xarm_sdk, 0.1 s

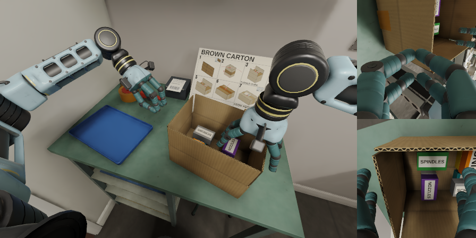R 385 -77 187, 0 0 -100, 23 97 0, 112, tips 18 -66 131, 19 66 131, -19 66 131, -19 -66 131. L 451 198 210, -17 -70 -69, -16 -68 72, 0, tips 19 5 131, 19 -9 131, -19 -11 131, -19 8 131. Base. Head 18 46. Camera 131 26 513, 66 22 -72, 31 -95 0
right.set_servo_cartesian([385.0, -76.9, 186.7, 179.9, -0.1, 166.4])
right.set_gripper_position(850)
right.move_thumb(18.1, -66.3, 131.4)
right.move_index(18.6, 66.1, 131.4)
right.move_middle(-18.6, 66.0, 131.3)
right.move_ring(-18.6, -66.0, 131.4)
left.set_servo_cartesian([451.3, 198.2, 210.0, 134.0, 0.0, -13.4])
left.set_gripper_position(0)
left.move_thumb(18.8, 5.5, 131.4)
left.move_index(18.6, -8.7, 131.4)
left.move_middle(-18.6, -10.5, 130.9)
left.move_ring(-18.6, 8.0, 131.1)
base.move(0.0, 0.0, 0.0)
head.move(18.2, 45.5)

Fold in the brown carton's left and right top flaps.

right.set_servo_cartesian([385.4, -77.3, 182.2, 179.9, -0.1, 166.4])
right.move_thumb(18.2, -66.3, 131.4)
right.move_index(18.6, 66.0, 131.5)
right.move_middle(-18.6, 65.9, 131.3)
right.move_ring(-18.6, -66.0, 131.5)
left.set_servo_cartesian([449.6, 186.4, 194.6, 134.0, 0.0, -13.5])
left.move_thumb(18.8, 4.6, 131.2)
left.move_index(18.6, -4.6, 131.2)
left.move_middle(-18.6, -6.5, 130.9)
left.move_ring(-18.6, 4.4, 131.1)
base.move(0.1, 0.2, 0.0)
